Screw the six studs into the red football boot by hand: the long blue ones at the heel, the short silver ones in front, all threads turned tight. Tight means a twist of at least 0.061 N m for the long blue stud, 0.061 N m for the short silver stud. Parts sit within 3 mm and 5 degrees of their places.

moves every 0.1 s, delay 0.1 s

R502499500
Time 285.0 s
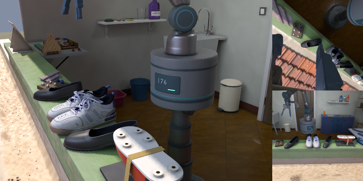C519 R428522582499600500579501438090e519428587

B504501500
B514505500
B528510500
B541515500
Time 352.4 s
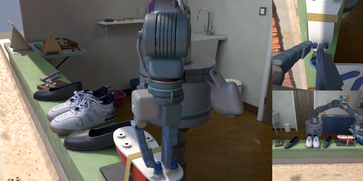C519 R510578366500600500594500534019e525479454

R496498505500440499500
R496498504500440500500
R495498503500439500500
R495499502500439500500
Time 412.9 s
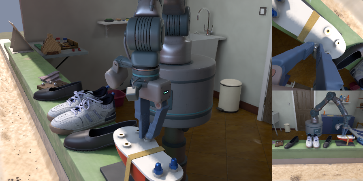C519 R503583402500600500427500569012e521455470

hold
R500501502500512500500
R501501503500527500500
R502501503499543500500
R503501503499554500500
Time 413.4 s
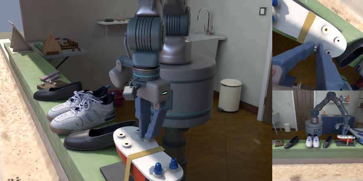C519 R503583402500600501440499580012e521455470

R503501502499559500500
R504501501500560501500
R504501500500561501500
R503501500499561500500
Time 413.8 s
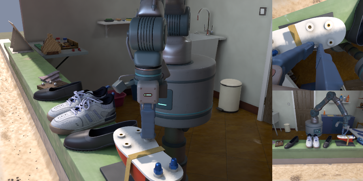C519 R504583402500600500517500599012e522455471

R503501499499561500500
R502501498499561501500
R501501498499560501500
R501501497499560501500
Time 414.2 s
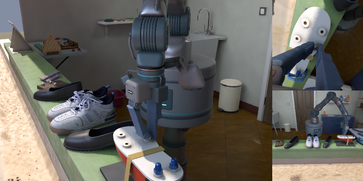C519 R506583401500600500587500550012e522455470

R500501497500561500500
R499501497500561500500
R498501498499561501500
R497501498499560502500
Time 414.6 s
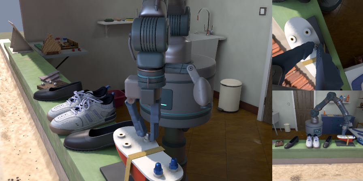C519 R506583400501600501594499466012e522456469

R496500499500560501500
R496500499500560501500
R495500500500561501500
R495500501500561501500
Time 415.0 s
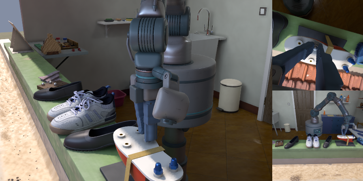C519 R505583399501600500535500406012e521457469

R495500502500561501500
R496500503501560502500
R496500504501560501500
R497500504501558501500
